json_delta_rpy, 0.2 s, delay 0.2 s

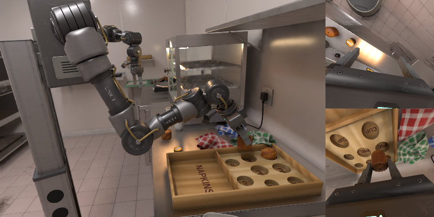R 557 -441 118, 45 -20 -87, 42 91 1, 43. L 416 325 225, 0 0 -100, 0 100 0, 110. Base. Camera 32 -913 456, 39 87 -30, 90 -43 -7

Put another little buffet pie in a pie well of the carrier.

{"right": {"position": {"x": 23.9, "y": -32.9, "z": -1.2}, "grip": 0.38}}
